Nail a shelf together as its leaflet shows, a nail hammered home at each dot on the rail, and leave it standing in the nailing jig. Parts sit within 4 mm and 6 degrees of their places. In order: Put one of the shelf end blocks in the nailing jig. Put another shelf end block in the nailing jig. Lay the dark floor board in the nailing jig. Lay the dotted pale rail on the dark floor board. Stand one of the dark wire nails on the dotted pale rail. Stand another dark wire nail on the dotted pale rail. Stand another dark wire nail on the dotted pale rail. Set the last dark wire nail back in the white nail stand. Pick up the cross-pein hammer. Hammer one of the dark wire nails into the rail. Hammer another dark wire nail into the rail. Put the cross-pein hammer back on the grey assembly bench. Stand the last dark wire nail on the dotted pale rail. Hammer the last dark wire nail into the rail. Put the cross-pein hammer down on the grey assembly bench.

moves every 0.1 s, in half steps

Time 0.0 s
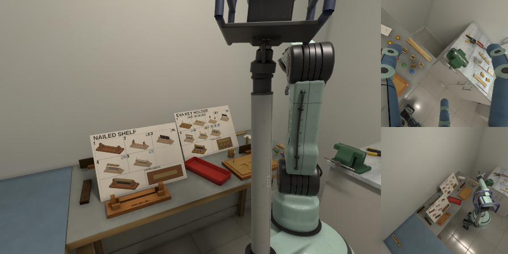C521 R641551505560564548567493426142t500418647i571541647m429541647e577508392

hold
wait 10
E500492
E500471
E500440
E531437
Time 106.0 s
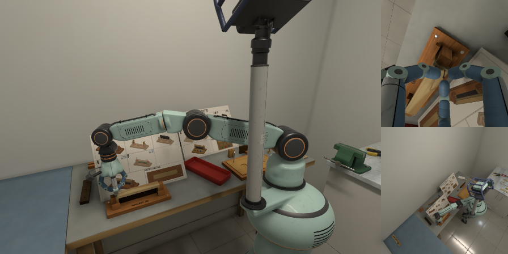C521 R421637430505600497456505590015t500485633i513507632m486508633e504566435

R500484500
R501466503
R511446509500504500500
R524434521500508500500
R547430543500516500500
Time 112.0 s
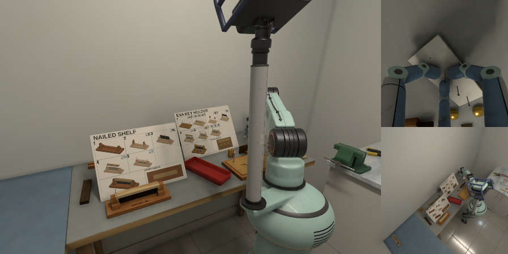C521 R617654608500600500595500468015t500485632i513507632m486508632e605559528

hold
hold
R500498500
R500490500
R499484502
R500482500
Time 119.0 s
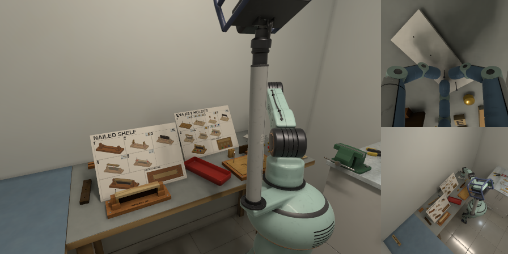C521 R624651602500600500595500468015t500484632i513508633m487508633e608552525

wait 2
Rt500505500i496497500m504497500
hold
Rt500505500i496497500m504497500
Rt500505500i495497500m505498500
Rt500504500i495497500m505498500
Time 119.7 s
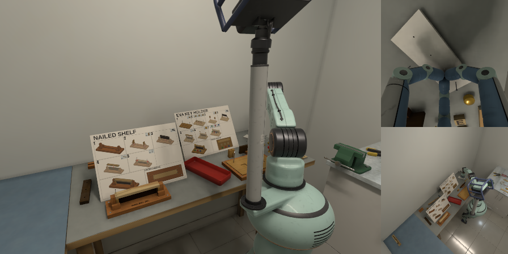C521 R624651602500600500595500468002t500491633i508504633m492505633e608552525

Rt500505500i495497500m505498500
Rt500502498i496498497m503498497
Rt500507494i490494490m510494490
Rt500511490i484491483m516490483
Rt500511491m517491484
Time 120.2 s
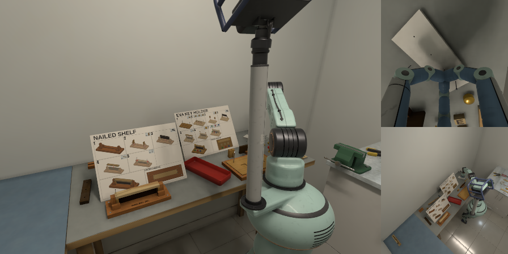C521 R624651602500600500595500468000t500494631i506502631m494503631e608551525

Rt500508494i487494489m513493489
R500500500t500509493i486493488
R500492500m514492488
R500478500t500510492i485493487m514492487
R500464500i484492486m515492486
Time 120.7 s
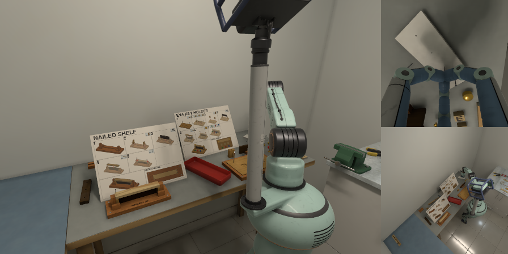C521 R624648602500600500595500468000t500494631i506502632m494503632e608550524

R500460500t500509493i486493488m514493488
R500464500
R500474500
hold
hold
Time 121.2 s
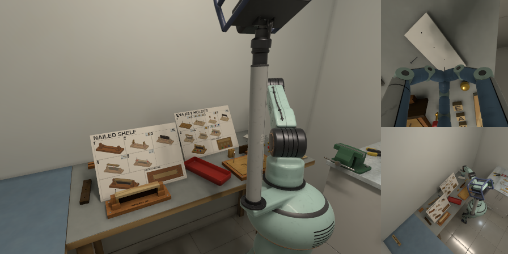C521 R624641602500600500595500468000t500494631i506502632m494503632e608546523

hold
R476486479500490500500
R452470454500480500500
R432458435500474500500t500510492i485493487m514492487
R421454426498468499500i484492486m515492486
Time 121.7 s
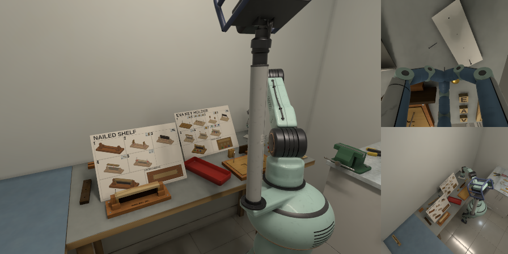C521 R613634591500600500599500483000t500494631i506502632m494503632e603534516

R416452421498464499500t500511491i484492485m516491485
R415454419497464501500
R415456419497464501500
R413458418497464501500
R413462418497464501500
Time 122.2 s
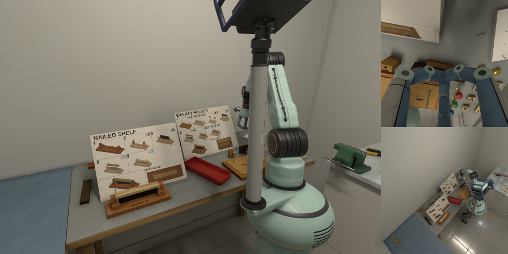C521 R590622569501600500599500517000t500494631i506502632m494503632e591514498

R413464418498464499500
R412466415498464499500
R411470417497464501500
R411472417497464501500
R411474417497462501500
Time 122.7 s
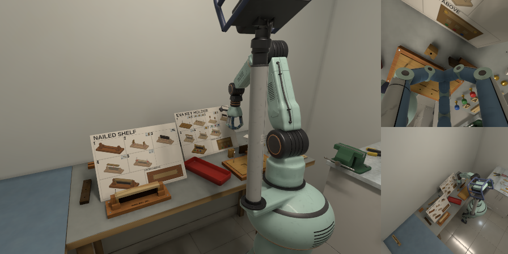C521 R565614546501600500587499550000t500494631i506502632m494503632e584503479

R411478417497462501500
R409480416497462501500
R408484414497462501500
R406486413498462499500
R407490416498462499500
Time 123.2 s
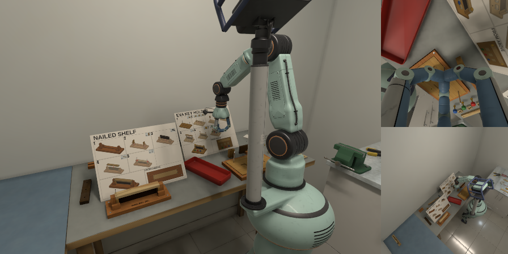C521 R541609523503600500563498577000t500494631i506502632m494503632e580498465

R408492414497462501500
R407496416497462501500
R406498413497462501500
R404502412497462501500
R406506415499462502500
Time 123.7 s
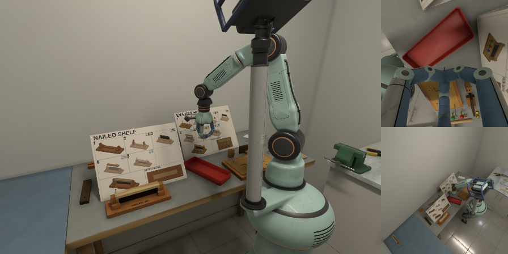C521 R518609502503600500535499594000t500494631i506502632m494503632e575497459

R407510416499462502500
R406512413497462501500
R406514415497462501500
R407518416499462502500
R406522413500462500500
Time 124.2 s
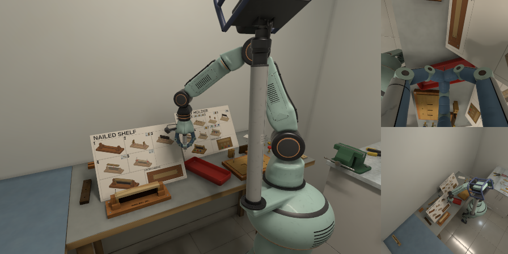C521 R491613476503600502496498600000t500494631i506502632m494503632e561501457

R408524414498464499500
R407528416497464501500
R407530416499462502500
R409534416499464502500
R418538422499466502500
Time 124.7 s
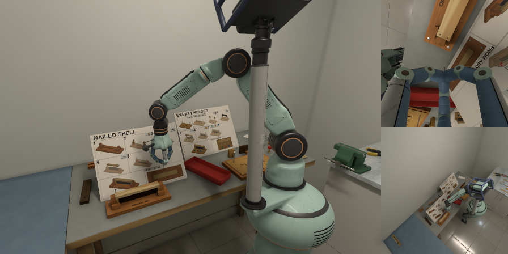C521 R467621454503600503463499593000t500494631i506502632m494503632e541511450

R445540449499478502500
R474540478499490502500
R492526494
hold
hold
hold
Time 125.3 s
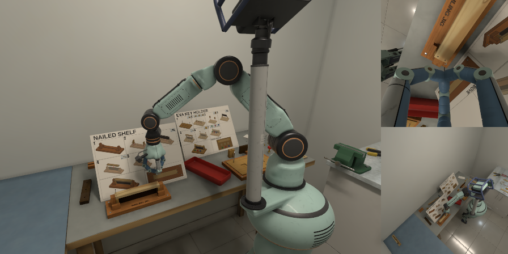C521 R462627449502600503456499590000t500494631i506502632m494503632e533517447

R499500502
R499510502
R499556502
R500596500
R500568500
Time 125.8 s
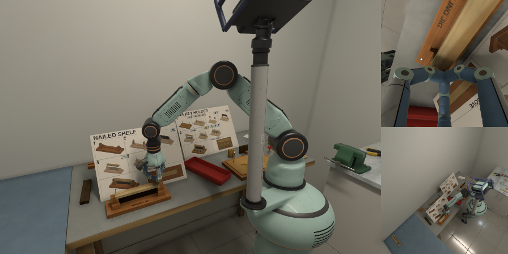C521 R461637449502600503456498590000t500494629i506502630m495503629e529521447

R503526499t500509494i486493489m513493490
R500516500t500506497i489495493m510495494
R500512500t500504499i492496496m507496497
R500512500t500501501i496498499m503498500
Ri497499499m502499500
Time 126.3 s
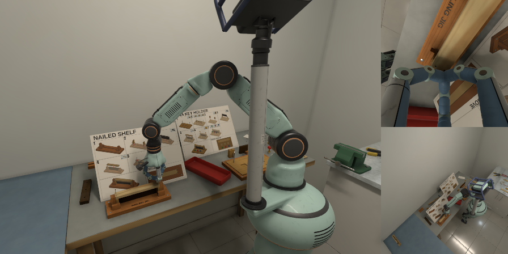C521 R461637449502600503456498590000t500493630i506502631m494503630e529521447

Rt500497502i502502502m502499503
hold
R502512501t500492502i507506502m492505503
R502508501m490506504
R500502500m488507505
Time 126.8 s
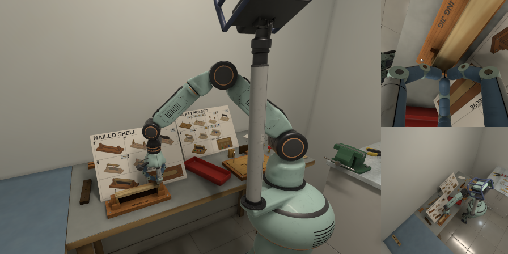C521 R461637449502600503456499590009t500486632i512507632m492505628e529522447

Ri502501500m487507507
Rm494503503
R500498500m501499500
Rm504498499
hold
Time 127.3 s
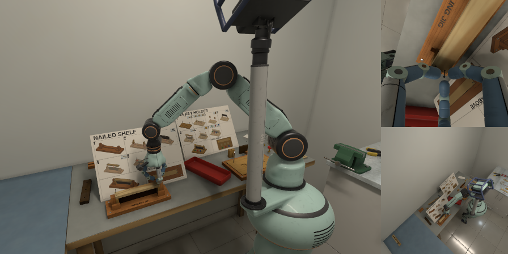C521 R461637449502600503456499590015t500485632i513507632m486508633e529521447

hold
R500484500
R501466503
R511452509500502500500
R526444522500508500500
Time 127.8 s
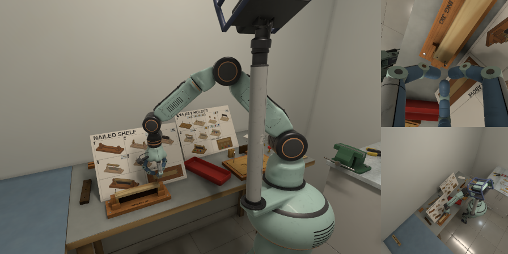C521 R463629450502600503457498590014t500485632i513507632m487508633e532518448

R551448545498516499500
R574458566498524499500
R586464575500526500500
R589466576501528498500
R589468576501528498500
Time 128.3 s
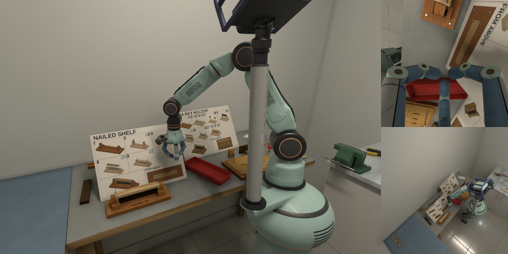C521 R484618469502600501479499598014t500485632i513507632m487508633e551506454

R589470578501528498500
R590474579501528498500
R590476579501528498500
R589480578500528500500
R590482581500528500500
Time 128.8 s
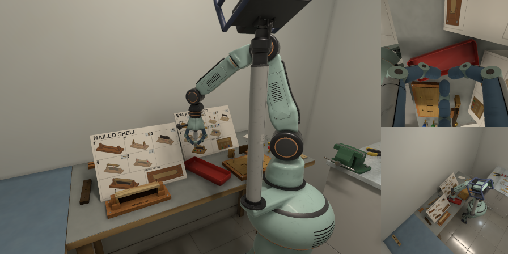C521 R509611490501600500506500600014t500485632i513507632m487508633e570499458

R592484582501528498500
R592486582501528498500
R590490581501528498500
R592494582501530498500
R593496582503530499500
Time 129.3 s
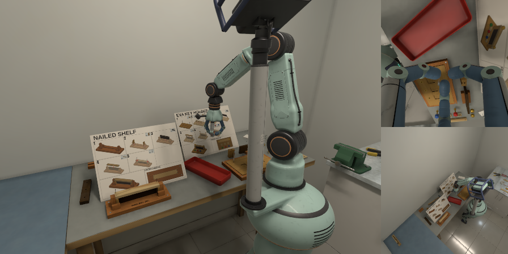C521 R534608512501600499532501595014t500485632i513507632m487508633e581496459

R593500582503528499500
R590502581501528498500
R591506584501530498500
R591508584501528498500
R592510582501528498500
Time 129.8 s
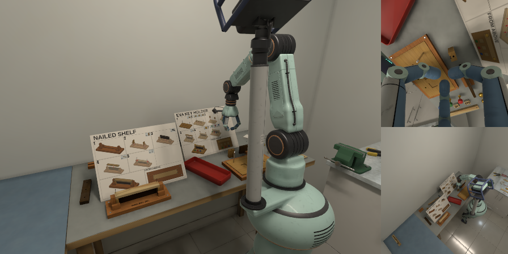C521 R559609534500600499556501583014t500485632i513507632m487508633e584498466

R592514582503528499500
R593518582503528499500
R590520581501528498500
R591524584501528498500
R591526584503528499500
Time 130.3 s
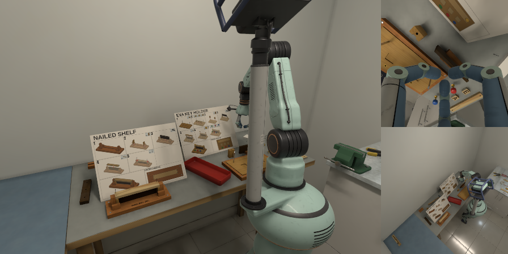C521 R585614555500600499576501564014t500485632i513507632m487508633e588503481

R592528582503528499500
R589530578501528498500
R589534578501528498500
R590538581503528499500
R590540581503528499500
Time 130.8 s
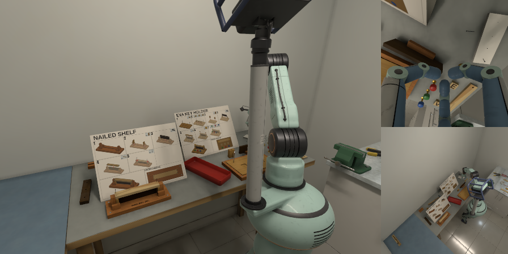C521 R609623576500600499591501542014t500485632i513507632m487508633e598516500

R586542579503526499500
R585544577503526499500
R582550573503526499500
R571554564501522498500
R545554543501514498500
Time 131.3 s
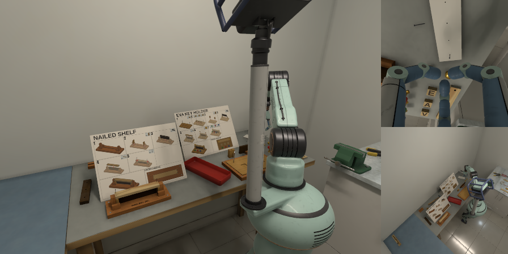C521 R631635595500600499598500520014t500485632i513507632m487508633e610537517

R518546518
R502526505
hold
hold
R500502500
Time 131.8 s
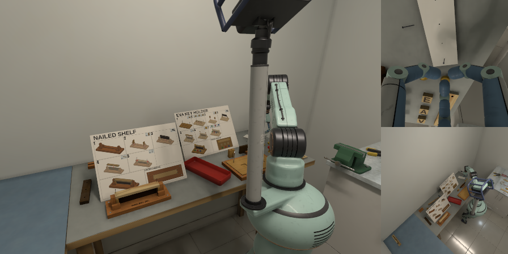C521 R632640596500600500598500520014t500485632i513507632m487508633e611541520

hold
hold
R500520500
R497540501
R497546501
R499538502
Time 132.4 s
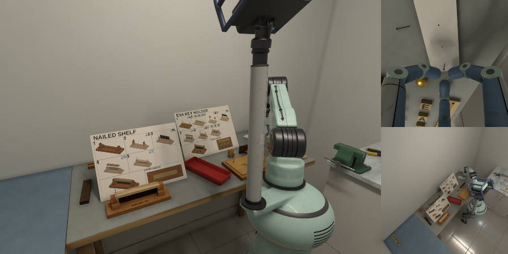C521 R631647596500600500598500520014t500485632i513507632m487508633e611545521

R500532500
R500524500
R500520500
R500518500
R500514500
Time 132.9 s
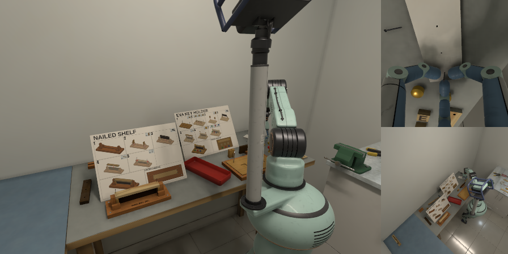C521 R631654596500600500598500520014t500485632i513507632m487508633e612549523

R500510500
R500506500
hold
hold
R500498500
R500490500i500501501
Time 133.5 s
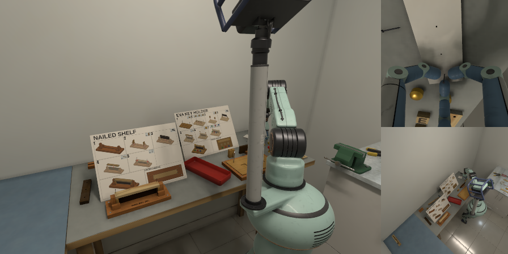C521 R631654596500600500598500520014t500485632i513507632m487508633e612549523

R500484500
R500484500
R500490500
hold
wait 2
Rt500505500i495497499m504497500
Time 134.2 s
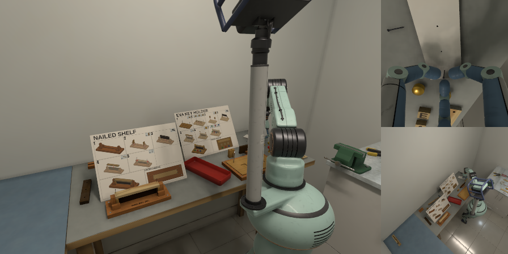C521 R631651596500600500598500520015t500485632i513508633m487508633e612547522

hold
Ri496497500m505497500
Rt500504500i496497500m505497500
Rt500504500i496497500m505498500
Rt500504501i496497500m505498500
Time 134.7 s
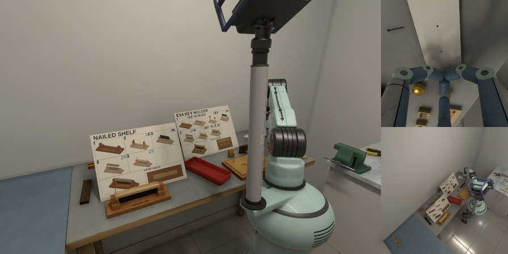C521 R631651596500600500598500520001t500492633i507504633m493504633e612547522

Rt500502498i496498497m504498496
Rt500507494i490494490m511493490
Rt500511489i484491483m516490483
Rt500511491i482492484m517490484
Ri485492486m515492486
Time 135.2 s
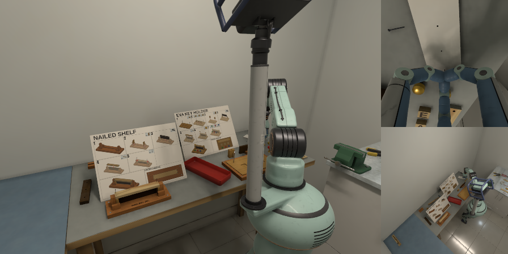C521 R631651596500600500598500520000t500494631i506503631m495503631e612547522

Ri484492486
Rm516491485
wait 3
R500506500
hold
hold
R500498500
R500494500
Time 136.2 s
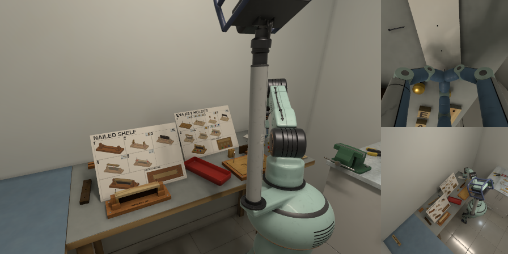C521 R631651596500600500598500520000t500494631i506502631m495503632e612547522

R500494500
hold
hold
hold
R500488500
R500474500
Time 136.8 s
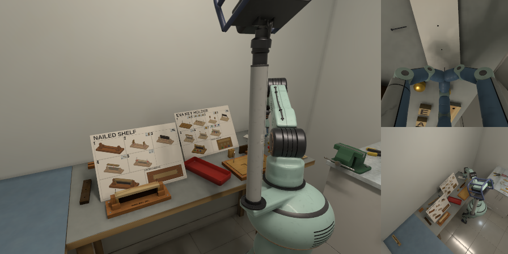C521 R631648596500600500598500520000t500494631i506502631m495503632e611546522

R500460500
R500454500
R500468500
hold
hold
hold
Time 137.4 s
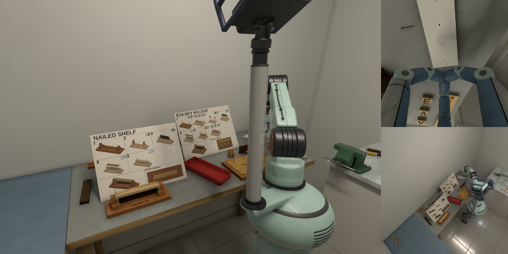C521 R631641596500600500598500520000t500494631i506502631m495503632e611542520

R475492477500494500500
R448482452500484500500
R428470435500476500500
R415468423499472502500
R411468417499470502500
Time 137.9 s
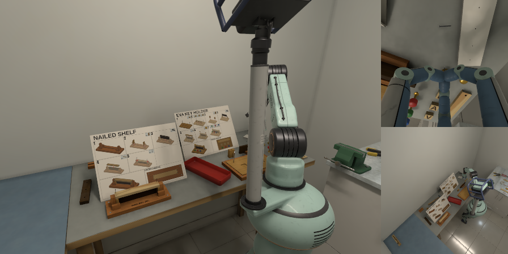C521 R617636583500600501594500535000t500494631i506502631m495503632e603527511

R413470418500472500500
R408470418500470500500
R410472419499470502500
R412474420497472501500
R410476419497472501500
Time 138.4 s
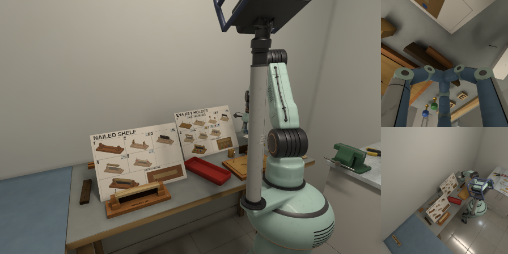C521 R592628561500600501580499560000t500494631i506502631m495503632e591510493

R408476418499470502500
R407478416499468502500
R408480418497470501500
R408482418497470501500
R408484418499470502500
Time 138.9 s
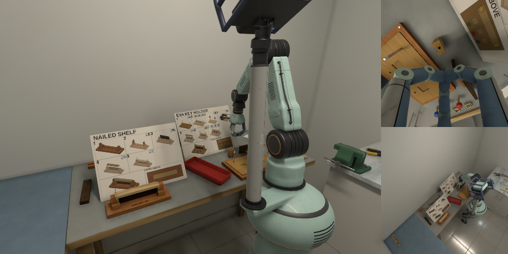C521 R567622538500600501560499580000t500494631i506502631m495503632e584501475

R407484418498470504500
R407486418497470503500
R408488418497470501500
R408490418499470502500
R407492418499470502500i484491485
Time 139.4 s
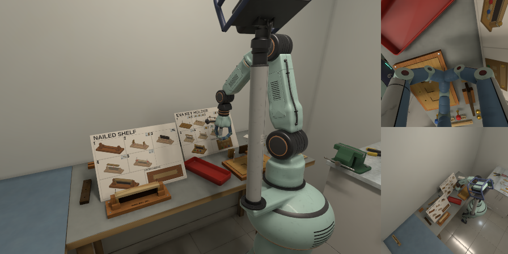C521 R542619516499600501535500594000t500494631i506502631m495503632e580497463

R405494417497470501500
R406496419497470503500
R405496417497470503500
R405498417497470501500
R405500417499470502500
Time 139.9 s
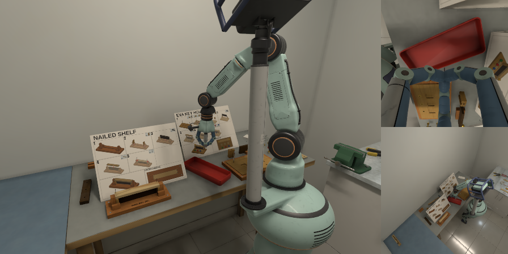C521 R517618493499600500507500600000t500494631i506502631m495503632e573498459

R405502417498470504500
R405504417497470503500
R405506417497468501500
R403506416497468501500
R403508416499470502500
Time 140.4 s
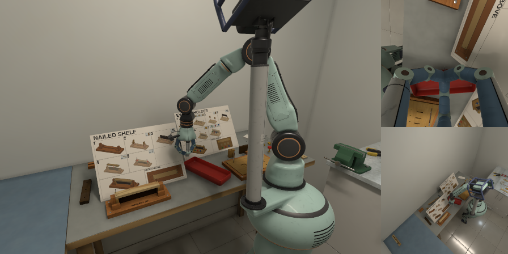C521 R492619470498600499478501597000t500494631i506502631m495503632e559502455

R403510416499470502500
R405514417497470501500
R408516418497470501500
R412520424498472504500
R441530449498482504500
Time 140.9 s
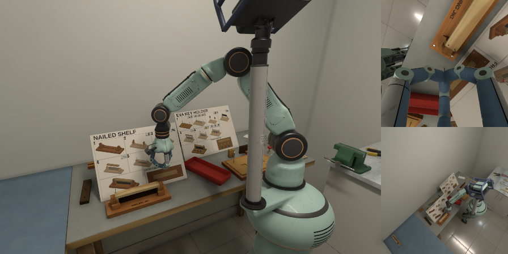C521 R467622448499600498452501587000t500494631i506502631m495503632e540511448

R471536475499492502500
R490524494
hold
hold
hold
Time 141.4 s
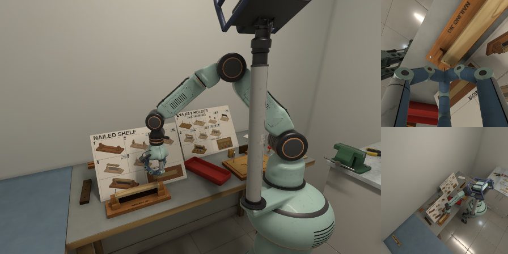C521 R463627445498600498448501586000t500494631i506502631m495503632e536515447

hold
R500510500
R500556500
R500596500
R498566499
R503526499t500509495i486493490m514493489
